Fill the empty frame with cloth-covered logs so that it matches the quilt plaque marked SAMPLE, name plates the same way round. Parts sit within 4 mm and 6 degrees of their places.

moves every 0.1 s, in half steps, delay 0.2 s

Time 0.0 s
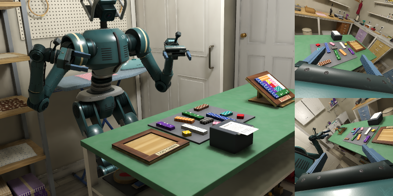C515 R433540578595528517507535407110e359588601 L537548630509528405401495489110e519600714

hold
B501502501
B504506503
B508511506
B513517508
B516523511
B519527513
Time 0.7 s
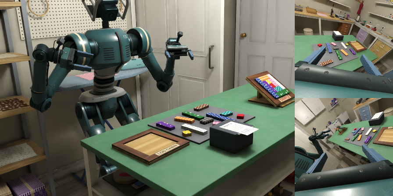C515 R438540578594528518508535407110e362588601 L541548632510528405401495488110e521600715

B521531515
B524534516
B525536517
B525536518
B525536518
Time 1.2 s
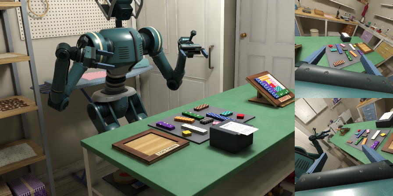C515 R463540581593528523513535407110e385588600 L563548641515528405402495483110e538600722

B525536518
B524534516
B521530515
B519526513
B516522511
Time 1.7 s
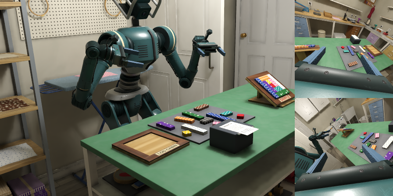C515 R493540587592528529519535408110e414588601 L589548653521528406403495476110e558600732

B512518509
B508512506
B504506503
hold
hold
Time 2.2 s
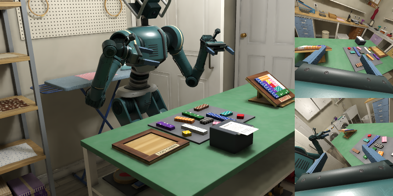C515 R508540591590528532522535409110e430588602 L602548660524528407404495473110e570600739

hold
hold
R504500498500502500460
R523502487495510507460
R549504474489520513460
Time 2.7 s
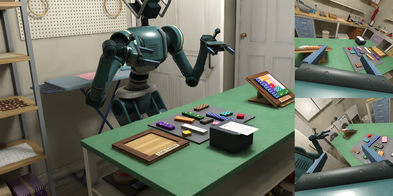C515 R508540590591528532522535409110e431588602 L602548659525528407404495473110e570600739

R580506461486532522460
R597506453485540528460
R580504461489534523460
R553502474494524515500
R540502481495520513500
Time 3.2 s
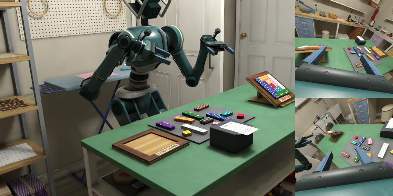C515 R525541582588546507493527404067e428574589 L602548659525528407404495473110e570600739

R538502484495518513500
R538502484497516510500e506420465
R536502482497516510500e522444467
R534504480497518510500e553478470
R536502482499518512500e575510469
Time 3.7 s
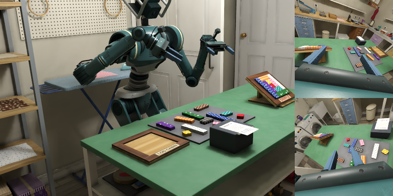C515 R536542577582556491474522406041e427551577 L602548659525528407404495473110e570600739

R539502486499516512500e596526473
R539502488499516512500e592524478
R539504488499516512500e583512483
R548508482500520516500e595502485
R574520476501530524500e630488489
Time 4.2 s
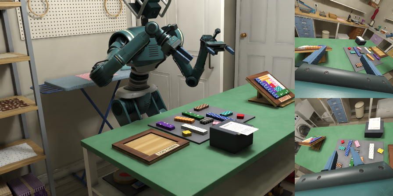C515 R546543573573565478458517411041e447552570 L602548659525528407404495473110e570600739

R596536475503538530500e649480499
R598554481505540530500
R587576486507536527500e607484518
R569594488506528521500e570494518
R551606490506522513500e547520521
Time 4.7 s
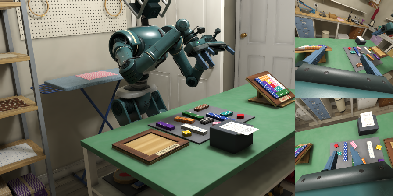C515 R568552567546581463431506428041e480550569 L602548659525528407404495473110e570599739

R536618496505516509500
R524616497505510506500
R512596499502504502500
R504568500
R500542502
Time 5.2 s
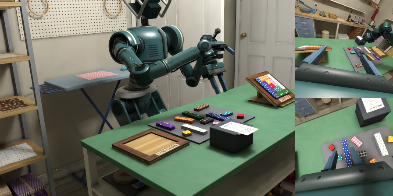C515 R579580565530587460420500440041e492555574 L602548659525528407404495473110e570600739

R500520500
R500506500
hold
hold
hold
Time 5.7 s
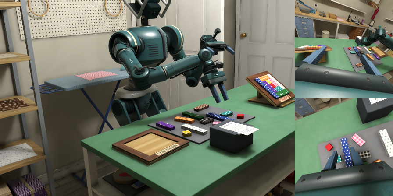C515 R579588565530587460420500440041e491559575 L602548659525528407404495473110e570600739

hold
R500524498500500502500
R500548496
R500558496
R500550496500498500500
R500536498
R500518498
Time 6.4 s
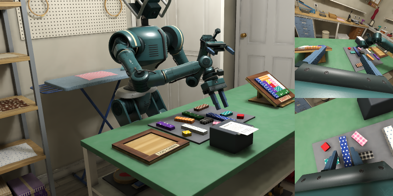C515 R579598565529587460420499440041e490562576 L602548659525528407404495473110e570600739

R500508500
hold
hold
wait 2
R502514500502500502500
R502526500
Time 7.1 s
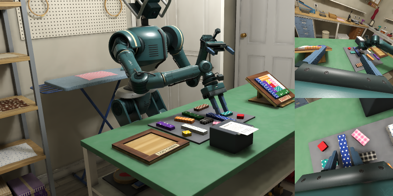C515 R579602565530587460421499439041e489564577 L602548659525528407404495473110e570600739

R500528500
R500520500
R500512500
hold
hold
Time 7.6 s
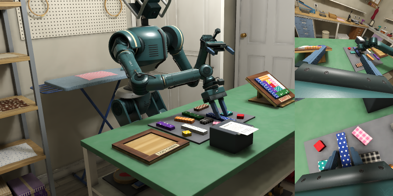C515 R579607564529588461421499439041e489566577 L602548659525528407404495473110e570600739

hold
R500500500500500500460
hold
hold
hold
hold
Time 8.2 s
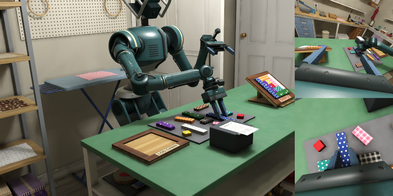C515 R579607564529588461421499439029e489566578 L602548659525528407404495473110e570600739

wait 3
R500484500
R498466498
R488446487
R475438471
R452440447500498500500
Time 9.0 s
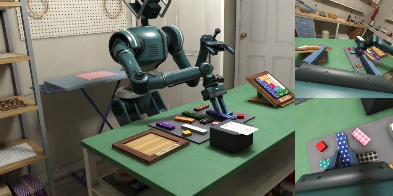C515 R579602564529588461421499439029e489565577 L602548659525528407404495473110e570600739

R432454429
R420468418500496500500
R416478417
R414486417502496502500
R410492420
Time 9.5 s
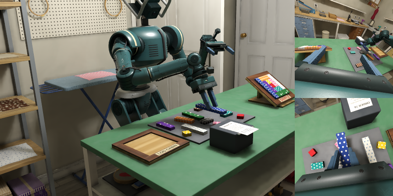C515 R563590547530588462422499437029e475558570 L602548659525528407404495473110e570600739

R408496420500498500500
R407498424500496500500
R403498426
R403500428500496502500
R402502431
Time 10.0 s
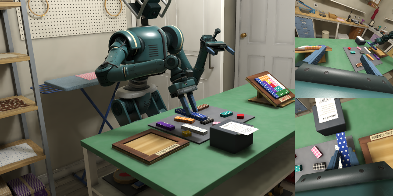C515 R538588526531588464424500435029e452552568 L602548659525528407404495473110e570600739

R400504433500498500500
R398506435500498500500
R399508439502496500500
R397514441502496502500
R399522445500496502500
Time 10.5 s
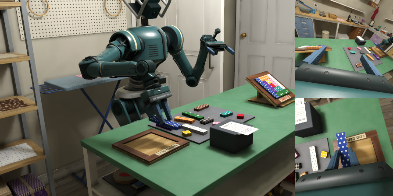C515 R511589508531588465426500433029e435544572 L602548659525528407404495473110e570600739

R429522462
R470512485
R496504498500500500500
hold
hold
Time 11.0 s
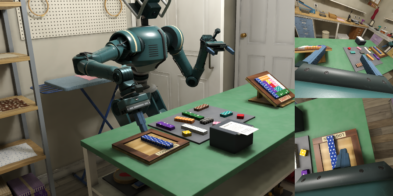C515 R493593499532589467428500431000e427540575 L602548659525528407404495473110e570600739

R511488509498500498540
R526478519496500496500
R542494533493502495500
R553520540491504493500
R540540532493502495500
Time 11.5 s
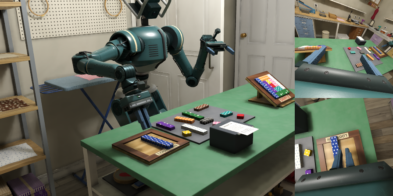C515 R497591502533587465427500431016e426539575 L602548659525528407404495473110e570600739

R520546516
R507536505
R502520500
hold
R498502500
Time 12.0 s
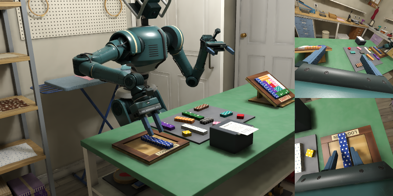C515 R504600507535585461426499432040e426541575 L602548659525528407404495473110e570600739

hold
hold
hold
R502516498500500498500
R502530498
R502530498
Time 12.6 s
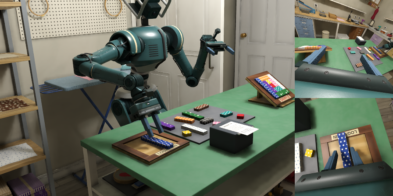C515 R504600507535585461426499432040e426541575 L602548659525528407404495473110e570600739

R500518498
R500510500
hold
hold
hold
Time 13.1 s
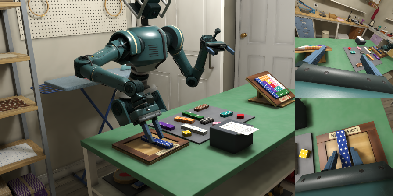C515 R504606507536585461426500432040e427543575 L602548659525528407404495473110e570600739

R500500500500500500460
hold
hold
hold
hold
hold
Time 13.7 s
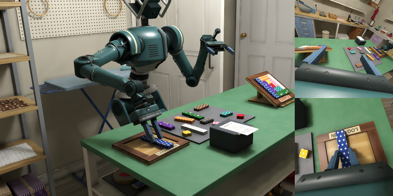C515 R504606507536585461426500432029e427543575 L602548659525528407404495473110e570600739

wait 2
R500484500
R498466500
R491448495
R479442488502500502500
R451454475505498506500
R427476462507498507500
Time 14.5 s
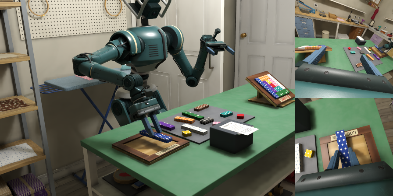C515 R503598506536585461426500432029e426541575 L602548659525528407404495473110e570600739

R429502464509498505500
R449518474507498505500
R474522487
R492516497
R498508500
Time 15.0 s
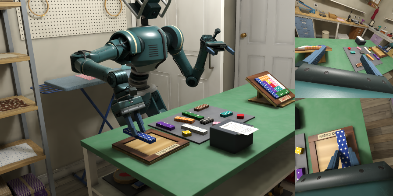C515 R488596499532589467428500431029e424537576 L602548659525528407404495473110e570600739

hold
hold
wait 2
R502526500
R502546502
R500542502500502500500
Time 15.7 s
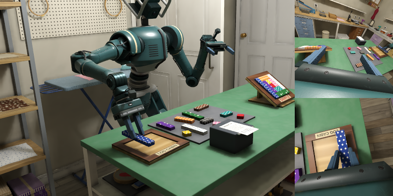C515 R487598498532589467428500431029e424538576 L602548659525528407404495473110e570600739

R500520500
R504508498
R505502493
hold
R500500500498500498500
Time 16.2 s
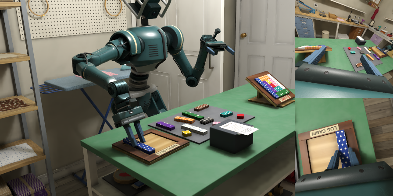C515 R488606499531589466427500432029e426541575 L602548659525528407404495473110e570600739

R500502502496500496500
R498504502496500496500
R496504498498500496500
R491506495
hold
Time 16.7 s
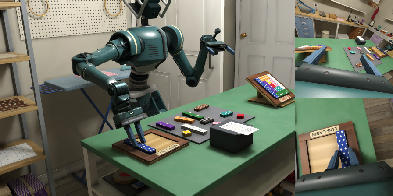C515 R488606498533587464427500432029e425540576 L602548659525528407404495473110e570600739

hold
hold
R498500500500500502512
hold
hold
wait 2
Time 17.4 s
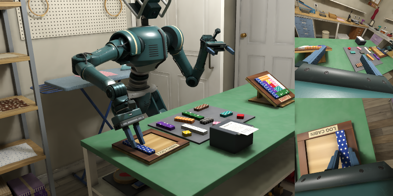C515 R487607498534587464427500431029e425540576 L602548659525528407404495473110e570600739

R500500500
hold
hold
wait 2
R500484500
R502468504
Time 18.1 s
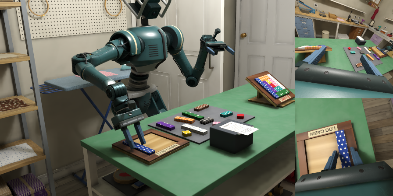C515 R487607498533587464427500431041e425540576 L602548659525528407404495473110e570600739

R516452514
R536448532500502500500
R558454554
R577466574502502500500
R584478583502504502500
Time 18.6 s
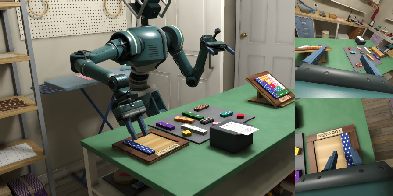C515 R491598501533587464427500432041e423537576 L602548659525528407404495473110e570600739

R584486585502504502500
R581492590
R579496592502504500500
R575498596502504502500
R574500598502504502500e551536484
